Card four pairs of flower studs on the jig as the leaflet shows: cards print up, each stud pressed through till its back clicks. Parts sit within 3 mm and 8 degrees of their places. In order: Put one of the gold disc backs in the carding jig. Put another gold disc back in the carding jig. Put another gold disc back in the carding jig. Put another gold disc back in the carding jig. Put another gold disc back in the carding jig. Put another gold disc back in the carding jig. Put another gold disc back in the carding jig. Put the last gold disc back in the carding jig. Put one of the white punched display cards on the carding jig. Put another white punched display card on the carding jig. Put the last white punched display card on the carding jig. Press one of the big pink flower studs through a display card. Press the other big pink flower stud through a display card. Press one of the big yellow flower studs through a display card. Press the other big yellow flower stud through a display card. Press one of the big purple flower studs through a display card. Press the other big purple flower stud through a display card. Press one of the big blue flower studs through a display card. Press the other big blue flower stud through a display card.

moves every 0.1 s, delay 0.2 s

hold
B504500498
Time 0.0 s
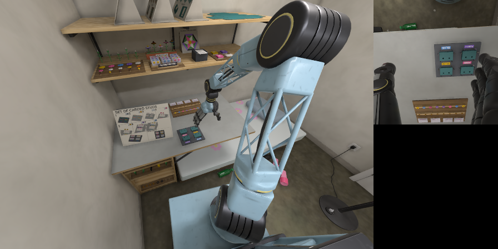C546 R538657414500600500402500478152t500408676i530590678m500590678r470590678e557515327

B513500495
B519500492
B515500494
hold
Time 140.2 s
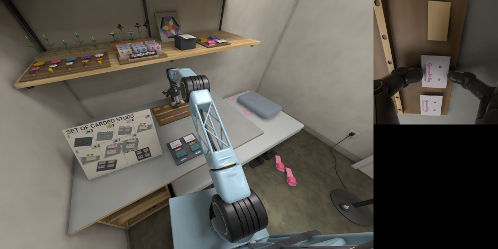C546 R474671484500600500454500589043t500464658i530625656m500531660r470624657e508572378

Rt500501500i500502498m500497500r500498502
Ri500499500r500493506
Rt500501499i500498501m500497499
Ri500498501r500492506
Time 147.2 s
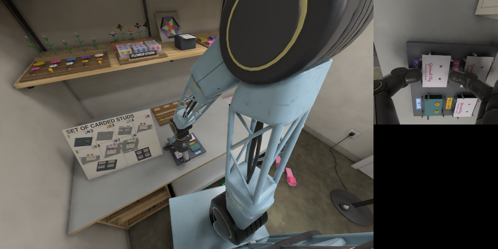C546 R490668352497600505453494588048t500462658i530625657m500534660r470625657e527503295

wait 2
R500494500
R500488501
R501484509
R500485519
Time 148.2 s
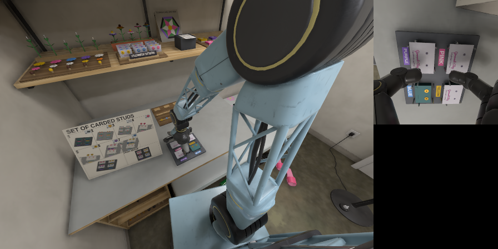C546 R491661365497600505453494588048t500463658i530625657m500534660r470625657e529503297

R502501554500500499500
R501502555
R502502555
R502501554500500500500
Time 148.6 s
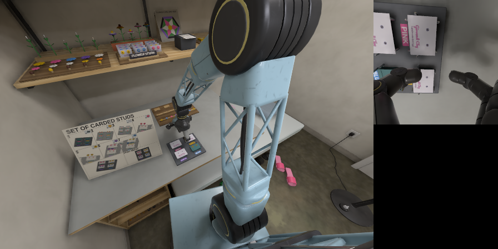C546 R492662385498600503453496588048t500463658i530625657m500534660r470625657e526507309

R502501554
R502501555
R501501555
R501501554500500499500
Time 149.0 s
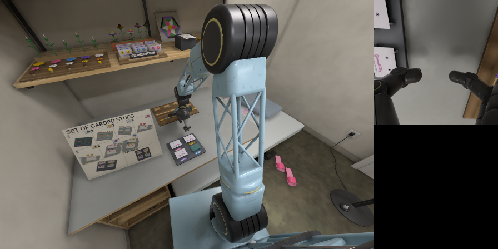C546 R493662412498600502453497588048t500463658i530625657m500534660r470625657e523516329

R502501554
R501501555
R501500555
R501501554500500500500
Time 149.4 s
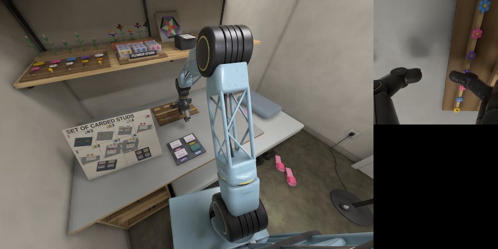C546 R494662435499600501453498588048t500463658i530625657m500534660r470625657e522526344

R501501554
R501502554
R501502554501500500500
R501503554
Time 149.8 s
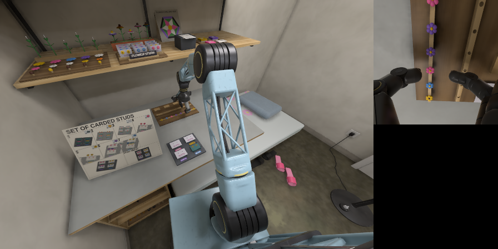C546 R494663456499600500453499588048t500463658i530625657m500534660r470625657e521536356

R501504552
R501505549500500500500
R500504543
R500505536
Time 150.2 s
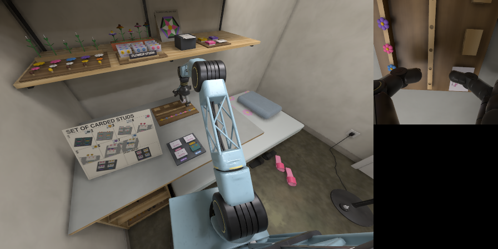C546 R495664481499600499453500588048t500463658i530625657m500534660r470625657e520559374

R500503527
R500504520501500499500
R500505511
R499506505
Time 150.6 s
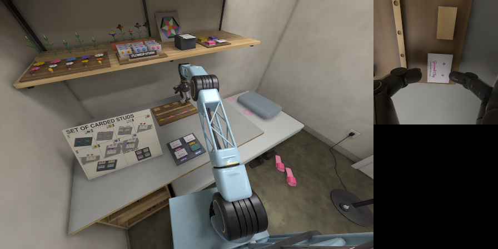C546 R496665492500600499453500588048t500463658i530625657m500534660r470625657e519573381

hold
R500501500
hold
hold
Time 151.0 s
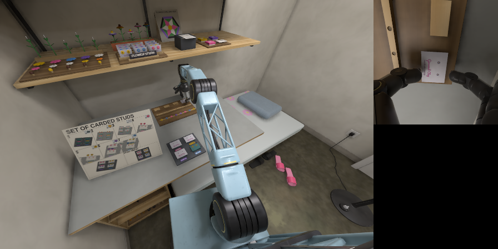C546 R496667495500600500453500588048t500463658i530625657m500534660r470625657e518578383

R500501499
R500503498
R500506498
R500507498500501501500
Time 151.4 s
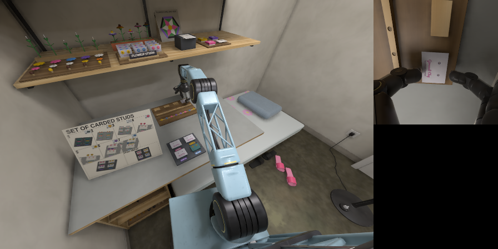C546 R496668494500600500453500588048t500463658i530625657m500534660r470625657e518578383

R500506499
R500503500
hold
Rt500501500m500499500
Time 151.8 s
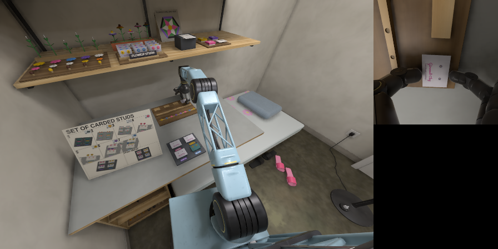C546 R496670494500600500454500589048t500463658i530625657m500534660r470625657e518578383

Rt500505500m500496500
Rt500502500i500499501m500497499r500498502
Rt500500499i500500499m500499500r500500501
Rt500502500m500498500
Ri500501499
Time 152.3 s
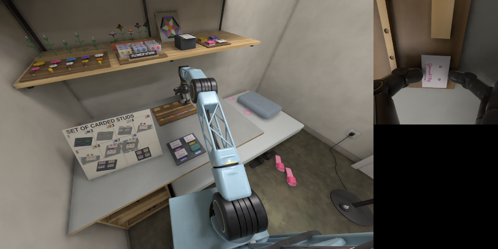C546 R496671494499600500454500589043t500466658i530625657m500532660r470625657e519578383

Ri500505496
Rt500502500i500505496
Ri500502498r500501499
hold
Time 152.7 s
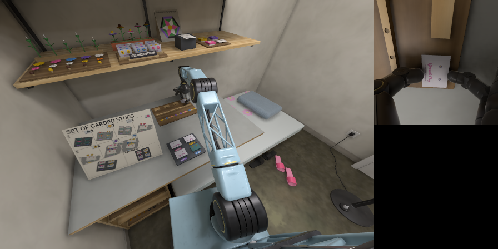C546 R496670494499600500454500589040t500467658i530624658m500531660r470624658e519578383

Rt500502500i500500499
Rr500502498
Ri500504496
R500500500i500503497m500499499
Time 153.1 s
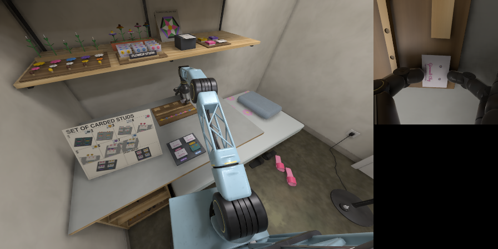C546 R496670494500600500454500589040t500467658i530622659m500531660r470623658e519578383

Ri500503497
R500499500
R500498500i500503497m500499500
R500496500t500501499i500503497
R500493500i500503497
R500491499t500500499i500506495
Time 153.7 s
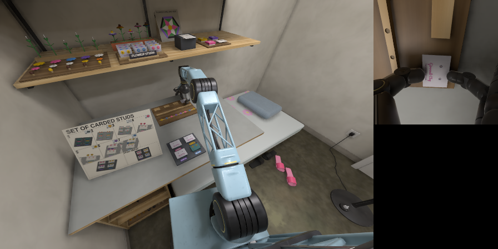C546 R496670494500600500454500589038t500468658i530619662m500530660r470623659e519578383

R501491497
R502492492
R503493483
R504494473t500499500m500501500
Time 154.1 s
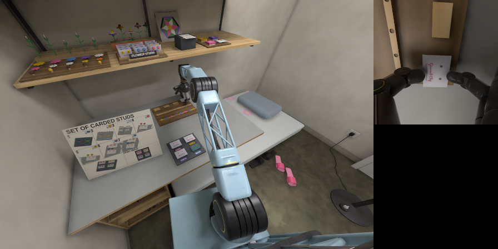C546 R496666493499600500454500589037t500469657i530623659m500530660r470623659e519574381

R506495464
R508495457500500500500
R508495452t500499501
R508495448500500500500
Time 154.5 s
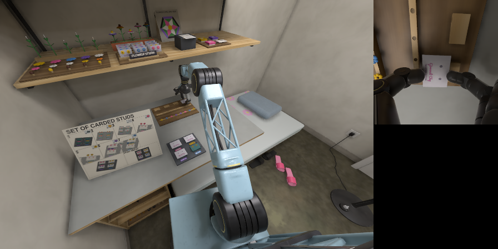C546 R497665483500600500454500589038t500468657i530624657m500530660r470623659e520561375

R508497447500500500500
R508497447500500500500
R508497447t500501500
R508498447
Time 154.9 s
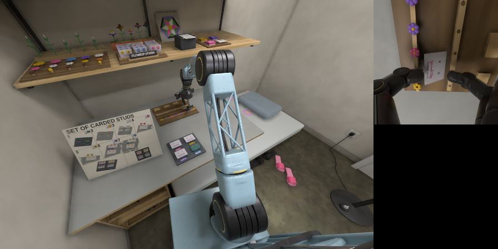C546 R500663461499600502454498589040t500467658i530624657m500530660r470623659e523540360

R508499447500500500500
R508499447
R508499447
R508499448
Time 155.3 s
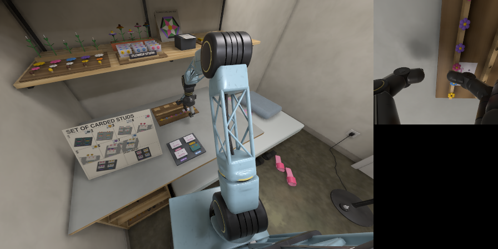C546 R504663435499600503454497588039t500468658i530624657m500530660r470623659e527523341

R508499447499500501500
R507498447
R508498447500500500500
R508499447
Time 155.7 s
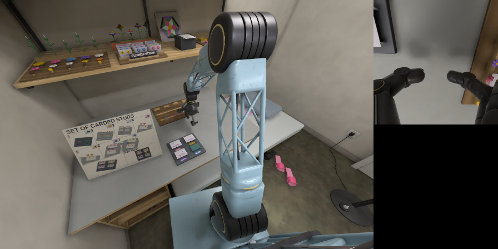C546 R507662412498600504453496588039t500468658i530624657m500530660r470623659e530514326

R508498447
R508498448
R507498449
R507499450500499500500
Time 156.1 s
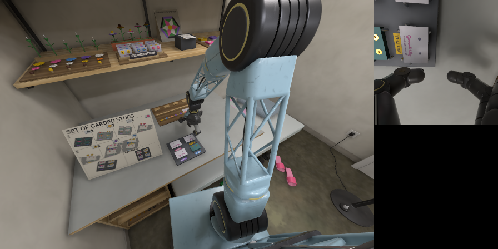C546 R509662392498600504453495588039t500468658i530624657m500530660r470623659e532508314

R506500457
R505501465
R504504476
R502507484
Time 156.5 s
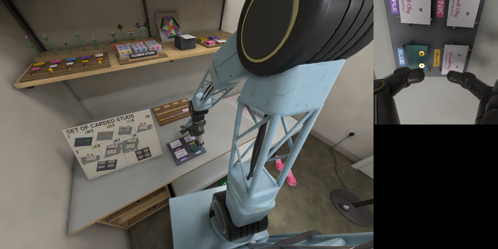C546 R512661370498600506452494588039t500468658i530624657m500530660r470623659e535502296

R501508493
R500507498
R500504500
hold
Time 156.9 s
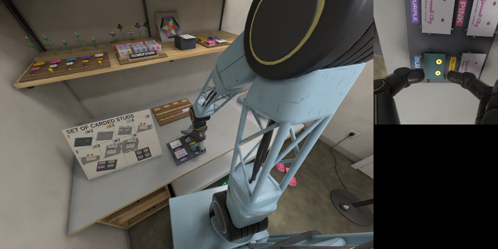C546 R513664364498600505453495588039t500468658i530625657m500530660r470623659e535502295

hold
hold
R500494500t500497500m500503500
R500489501t500495500m500504500
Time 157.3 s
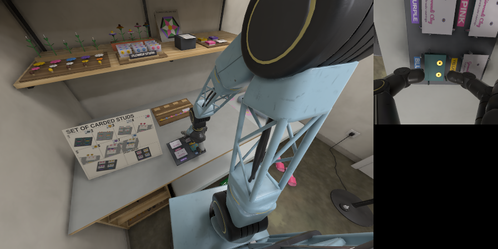C546 R513665364498600505453495588039t500468658i530625657m500530660r470623659e535502296

R499487508500496501500
R497488518501492501500
R494492527501488501500
R492495532501485501500
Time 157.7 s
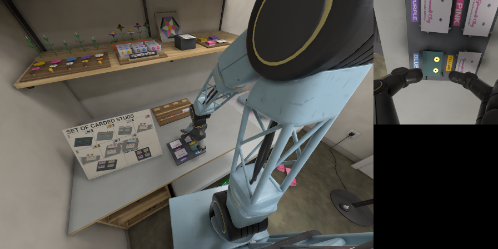C546 R513661366497600505449494586046t500464658i530625657m500534660r470623659e536502293

R492497537501483502500
R493497538501482502500
R493498538502482502500
R492498538502482502500
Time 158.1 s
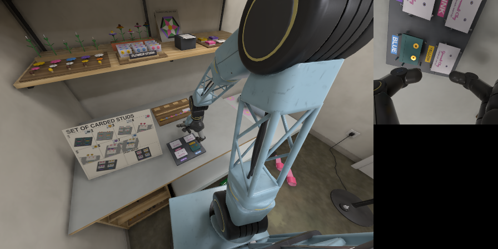C546 R509658382494600505428492569047t500463658i530624657m500534660r470623659e535504304

R492498538502482502500
R492498538502482502500
R492498538501483502500
R491498539501482502500
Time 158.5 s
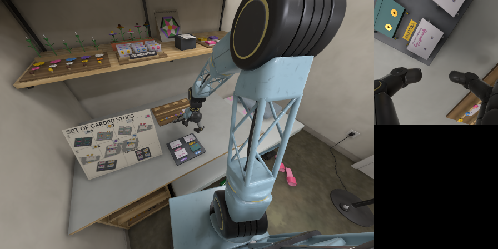C546 R506657399490599505412489547047t500463658i530624657m500534660r470623659e536508316

R492500539502482502500
R492501539502482502500
R492501539501482502500
R491502539500482502500
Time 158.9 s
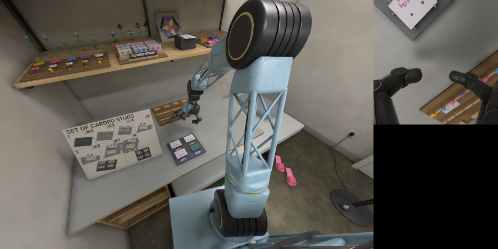C546 R502657416487599503403486522047t500463658i530625657m500534660r470623659e538515329

R492503539500483502500
R491503538500483503500
R491503538500482503500
R492503538501482502500
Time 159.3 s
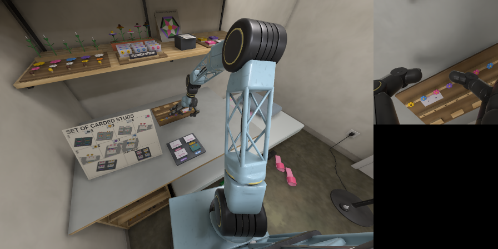C546 R499658432483599498402483495047t500463658i530625657m500534660r470623659e541524344

R491503537501483502500
R492503536500483502500
R493503531500486502500
R495503526501489502500
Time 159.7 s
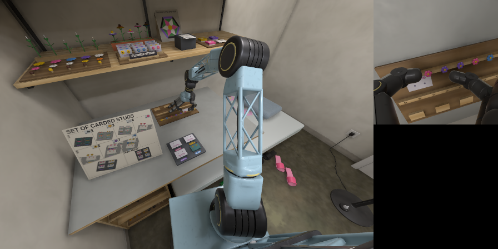C546 R496658446482598494406481472047t500463658i530625657m500534660r470623659e543533355

R495501519501491501500
R497502514501494501500
R497503508500496501500
R499503504
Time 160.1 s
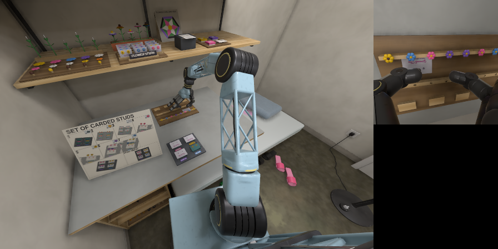C546 R493659457481598490412479457047t500463658i530625657m500534660r470623659e543543364

hold
R500500500
hold
hold
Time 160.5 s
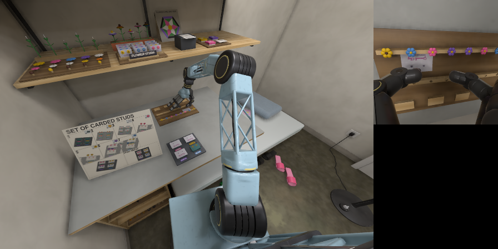C546 R493660458481598490413478455047t500463658i530625657m500534660r470623659e543546367

R498504499501500499500
R495507498501501499500
R492510497500502499500
R491511496500502499500
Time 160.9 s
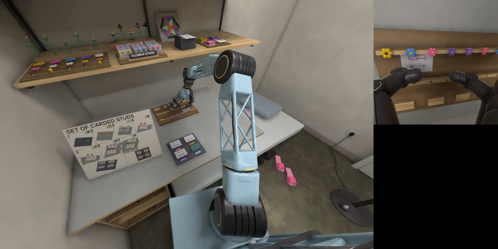C546 R492662458482598491413479456047t500463658i530625657m500534660r470623659e542546367

R490512496501502499500
R490511496501502499500
R492510496501503499500
R493510496501502499500
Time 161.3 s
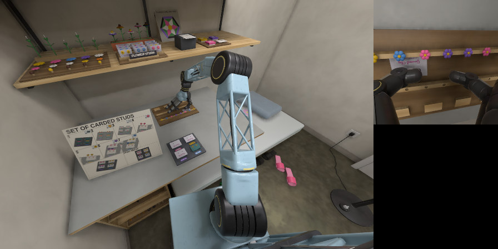C546 R489666457483598492411481458047t500463658i530625657m500534660r470623659e540546367

R495506497501501499500
R497503499
R499501500
hold
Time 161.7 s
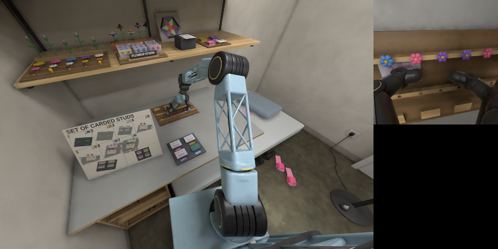C546 R486670455484598493410482460047t500463658i530625657m500534660r470623659e537547367

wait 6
R502501501
R504501503
R507501504
R509501505
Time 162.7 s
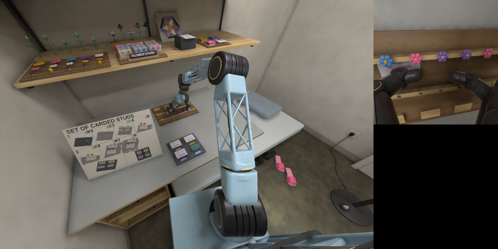C546 R486670456484598493410483460047t500464658i530625657m500534660r470623659e537547367

R512500507
R513501508
R514501508t500499500
R514501508t500498501
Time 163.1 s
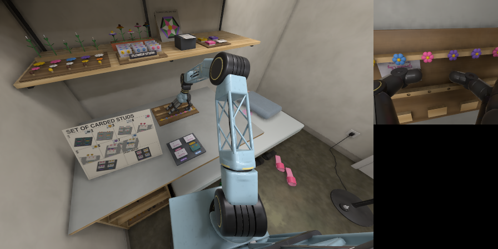C546 R491670458484598494410483460047t500464658i530625657m500534660r470623659e539548368

R515501509
R514501509
R514501509
R514501509t500497502
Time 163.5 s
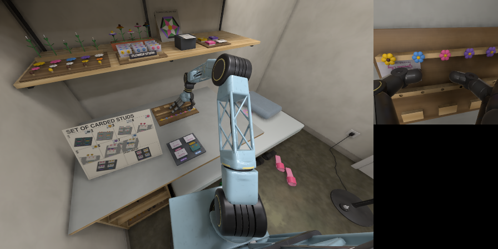C546 R497670462484598493410483460047t500464657i530625657m500534660r470623659e542549370

R514501508
R514501508t500497502
R513501508t500497502
R512501507
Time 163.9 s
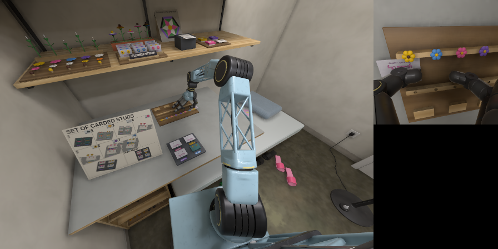C546 R503670466484599493410483460047t500463658i530625657m500534660r470623659e545552371

R510501506t500498502
R508501505
R506501504t500498502
R505501503t500498502
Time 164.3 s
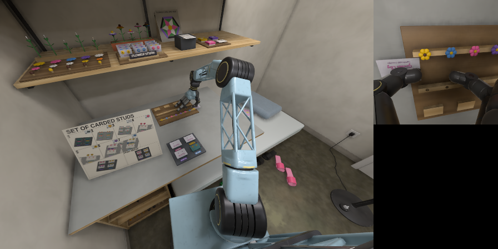C546 R508670468484599494410483460048t500463658i530625657m500534660r470623659e546553372

hold
hold
hold
R500500500
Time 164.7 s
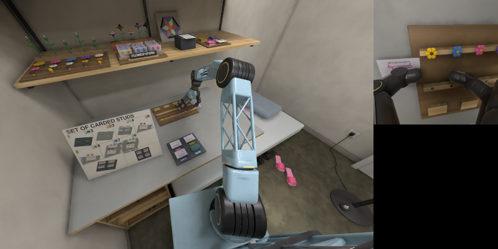C546 R509670470484599494410483460047t500463659i530625657m500534660r470623659e547554373

hold
Rt500499501
R499500499t500499501
R499499499
R499497500
R500494500
R500492500500501500500t500501499
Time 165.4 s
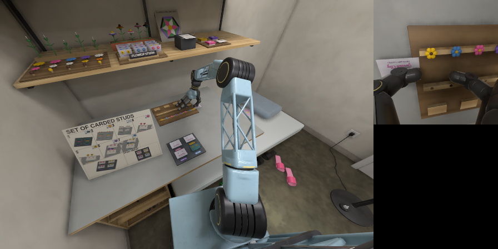C546 R509669469484598493410483460048t500462660i530625657m500534660r470623659e547554372

R501491500499504500500t500501498
R502492501499507499500
R504495502498510499500
R505497502498513499500t500500499
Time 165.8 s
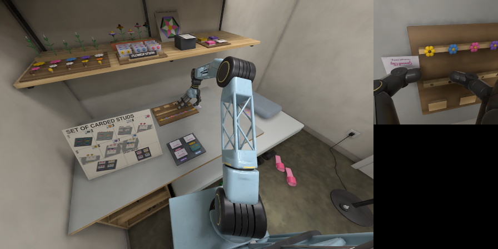C546 R510666469484598493408483465047t500463659i530624657m500534660r470623659e547552371

R506500503498516498500
R506499503498518498500
R505499503497518499500
R506500502497518499500
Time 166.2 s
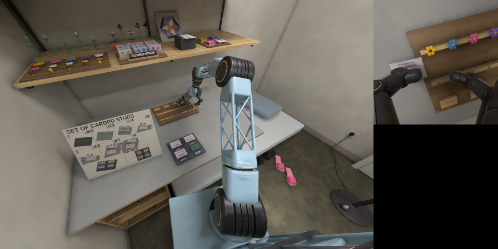C546 R512665471485599494402484488047t500463658i530625657m500534660r470623659e545552371

R506501502498517498500
R506500502498517498500
R506500503497518498500
R506500503497518498500
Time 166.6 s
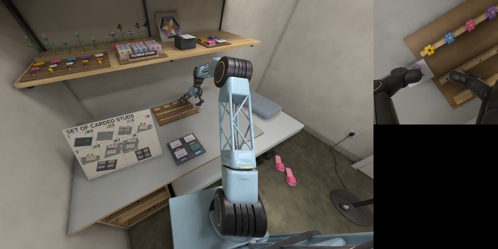C546 R515665472485599494402486515047t500463658i530625657m500534660r470623659e543552371

R506500503498517498500
R506499502498517499500
R506500503498518499500
R506501503497518498500
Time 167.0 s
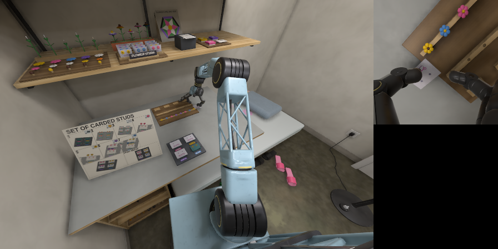C546 R517665473486599494408489538047t500463658i530625657m500534660r470623659e542552371

R506501502497517498500
R506501502498517498500
R506500503498518498500
R506500503498518499500
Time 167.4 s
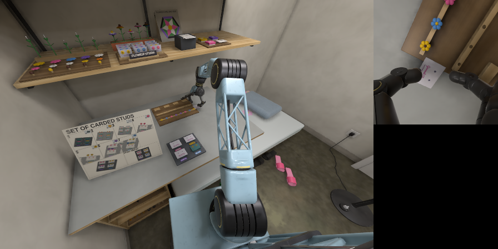C546 R520666474487599494423494564047t500463658i530625657m500534660r470623659e539553372

R506501503498517499500
R505500502498516499500
R504501502498514498500
R504503502498511499500
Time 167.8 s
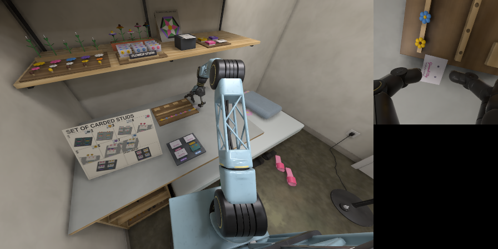C546 R522666475487599494440497580047t500463658i530625657m500534660r470623659e538554372

R503505501499508499500
R503507500499506499500
R501507500
R500507500
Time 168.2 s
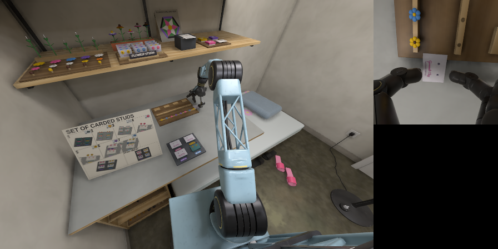C546 R524668476488599494454500589047t500463658i530625657m500534660r470623659e537555373

hold
hold
R500500500
hold
